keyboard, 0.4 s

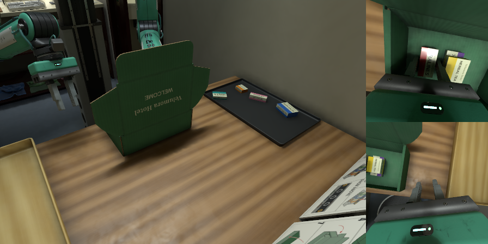R -310 368 553, 27 88 -38, -58 -17 -79, 30. L -54 499 678, 12 98 -17, -82 0 -58, 47. Base. Camera 1279, 2 61 80, 100 -4 0

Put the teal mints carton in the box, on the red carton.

L> d1 r78
